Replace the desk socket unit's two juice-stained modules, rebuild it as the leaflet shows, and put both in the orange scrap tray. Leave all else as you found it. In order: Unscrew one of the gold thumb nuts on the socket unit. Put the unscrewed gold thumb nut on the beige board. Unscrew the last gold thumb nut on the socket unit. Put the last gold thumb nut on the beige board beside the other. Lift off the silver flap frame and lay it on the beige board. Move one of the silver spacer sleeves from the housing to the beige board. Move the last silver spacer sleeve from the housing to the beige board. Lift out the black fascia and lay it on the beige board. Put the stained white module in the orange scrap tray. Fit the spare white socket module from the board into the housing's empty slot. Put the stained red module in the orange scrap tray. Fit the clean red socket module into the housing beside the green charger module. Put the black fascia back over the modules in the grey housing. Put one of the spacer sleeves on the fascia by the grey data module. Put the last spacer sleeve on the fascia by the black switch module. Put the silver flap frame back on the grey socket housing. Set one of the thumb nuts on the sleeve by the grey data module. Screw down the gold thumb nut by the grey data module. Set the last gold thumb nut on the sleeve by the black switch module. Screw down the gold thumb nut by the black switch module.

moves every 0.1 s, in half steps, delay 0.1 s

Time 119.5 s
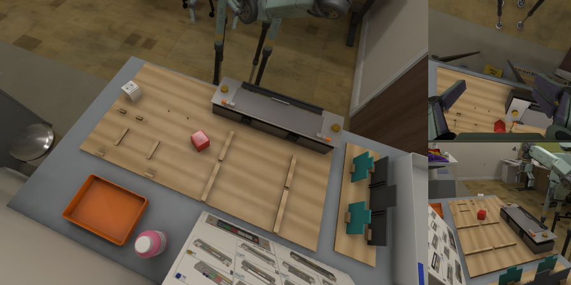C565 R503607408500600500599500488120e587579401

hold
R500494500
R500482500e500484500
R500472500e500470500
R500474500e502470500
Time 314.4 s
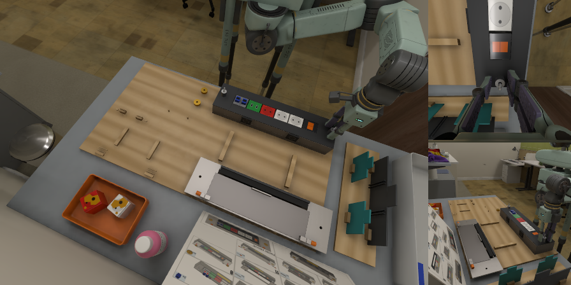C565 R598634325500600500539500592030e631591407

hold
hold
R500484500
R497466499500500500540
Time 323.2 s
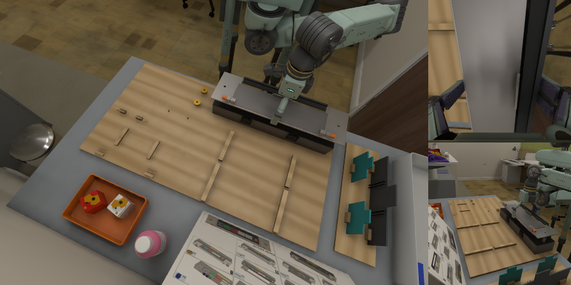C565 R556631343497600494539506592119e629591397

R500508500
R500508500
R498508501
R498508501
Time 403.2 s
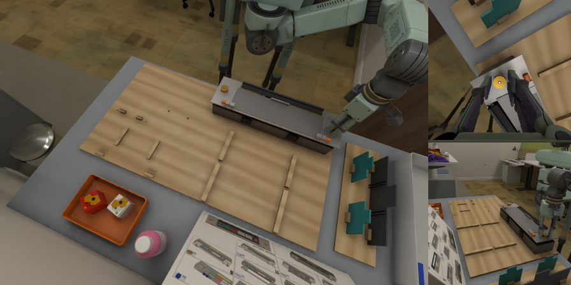C565 R598629325500600500429500429031e629587408

R500500500500390500500e498496501
R500500500500388500500e501506497
R500500500500390500500e498496501
R500500500500388500500e501502497
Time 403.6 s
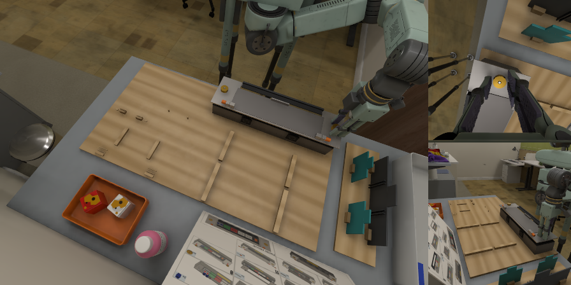C565 R598629325500600500502500400031e629586408

R500500500500398500500e498494501
R500500500500436500500
R500500500500474500500
hold
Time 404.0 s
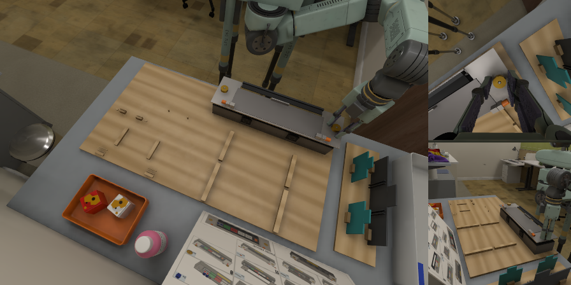C565 R598629325501600500557500418031e629585408

R500500500500500500486
hold
hold
hold
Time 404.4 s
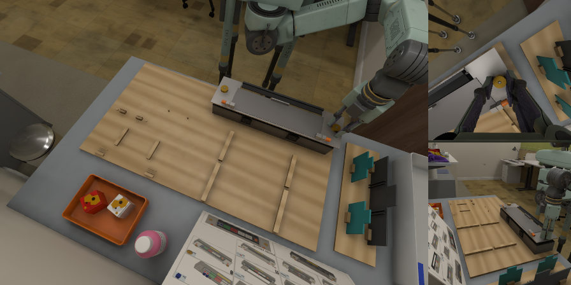C565 R598629325500600500558500418024e629585408

hold
hold
R502500499500500500493
R502500499500500500504
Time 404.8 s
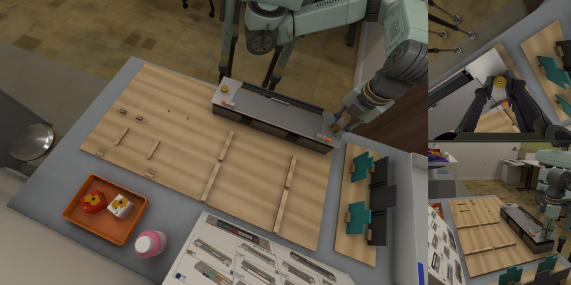C565 R598629325500600500557500418023e629585408

hold
hold
hold
hold
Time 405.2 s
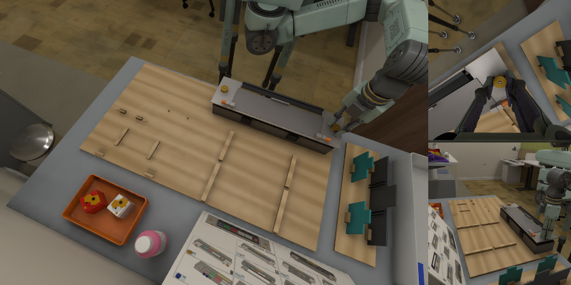C565 R598629325500600500557500418023e629585408

R502500499500546500500
R502500499500590500500
R502500499500608500500
R500500500500610500500e507522491
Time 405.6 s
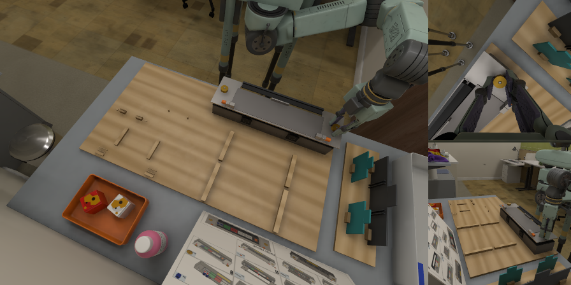C565 R598629325500600500521500402023e630588407

R499500498500612500500e504514494
R499500498500610500500e500500500
R499500498500610500500e502504499
R499500498500610500500e499496503
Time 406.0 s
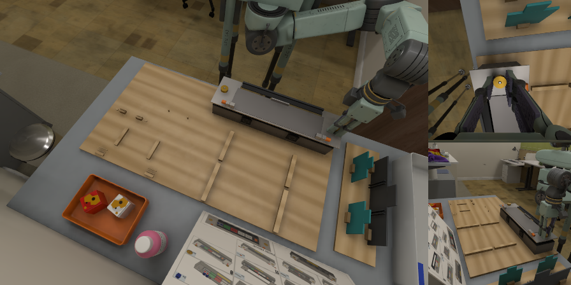C565 R598629325500600500444500417023e631592406

R499500498500610500500e502504499
R499500498500610500500e499496503
R500500500500610500500e502506499
R500500500500610500500e499496503
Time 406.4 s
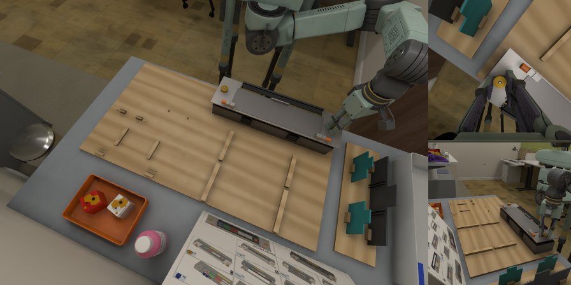C565 R598629325500600500402500482023e631592406

R498500501500610500500e501504497
R498500501500612500500e498496501
R498500501500610500500e501504497
R498500501500610500500e498494501
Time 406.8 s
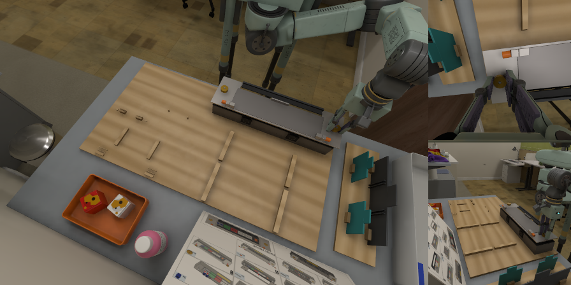C565 R598629325500600500419500558023e631592406

R498500501500610500500e498496501
R500500500500608500500e496492501
R500500500500610500500e499500498
R500500500500610500500e500498500
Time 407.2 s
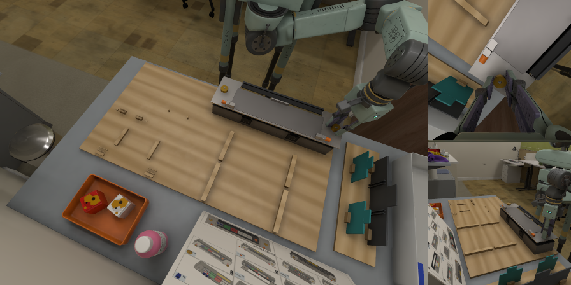C565 R598629325500600500485500599023e631591406

R500500500500608500500e501502497
R500500500500610500500e498494501
R500500500500612500500e499500498
R500500500500610500500e500500500
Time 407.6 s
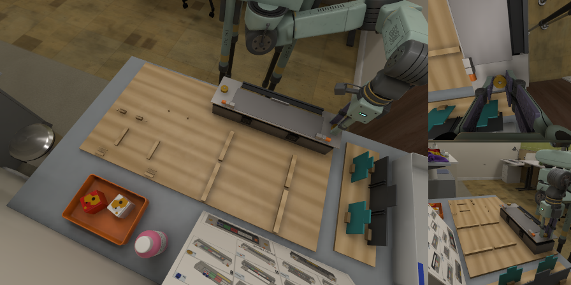C565 R598629325500600500560500580023e631591406

R500500500499610498500
R500500500499604498500e500500500
R500500500500492500500e498496501
hold
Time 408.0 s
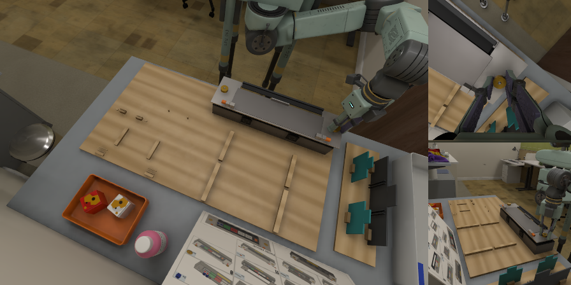C565 R598629325500600500598500522023e631592406

hold
hold
R500500500500498500500
R500500500500498500511
hold
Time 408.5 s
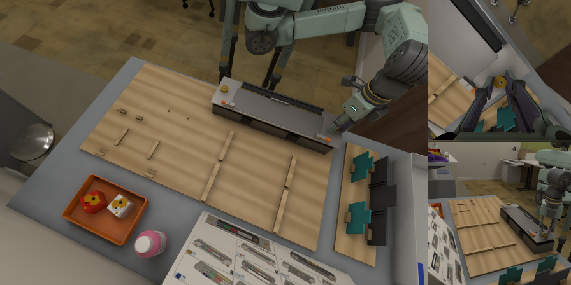C565 R598629325500600500590500544023e631592406

hold
hold
hold
hold
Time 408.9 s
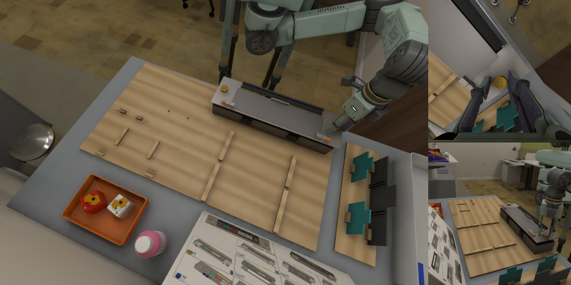C565 R598629325500600500589500545034e631592406

R500486500
R501470502500500500536
R500454504
R499448509
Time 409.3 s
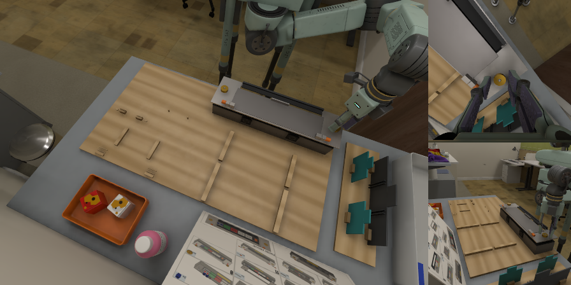C565 R598625325500600500589500545036e630591406

R498442511
R498440511
R496438512e491480493
R496440512e493486492
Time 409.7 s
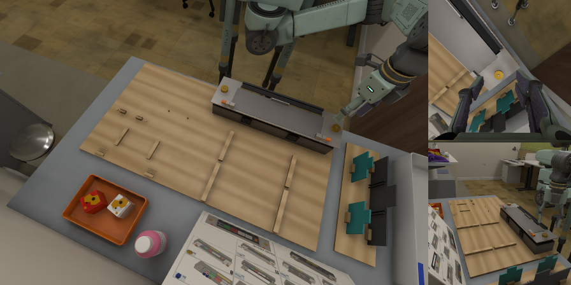C565 R598612328500600500589500545068e628586406

R497448516e496494491
R496462519e497494499
R497478514e498494505
R499492509
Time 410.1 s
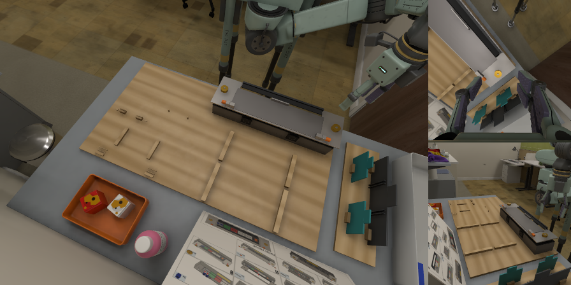C565 R597602331500600500589500545070e627583405

R500498504
hold
hold
hold
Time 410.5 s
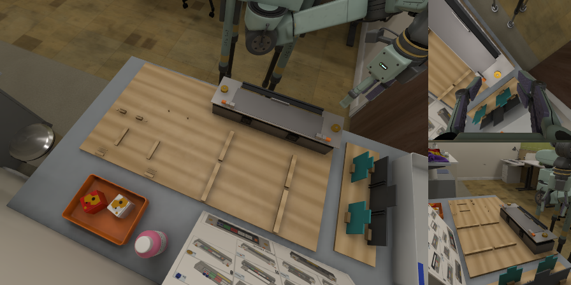C565 R597602332500600500589500545070e627583406

hold
hold
hold
hold
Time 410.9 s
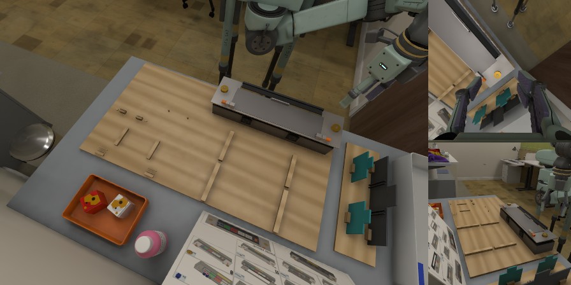C565 R597602332500600500589500545070e627583406

hold
hold
hold
hold
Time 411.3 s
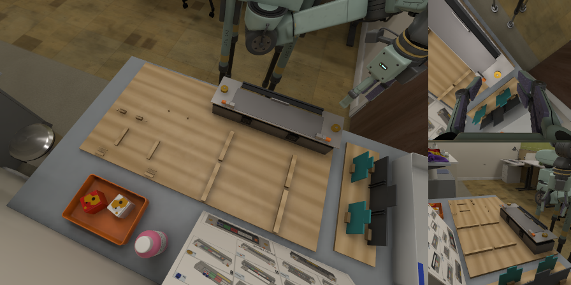C565 R597602332500600500589500545070e627583406

done
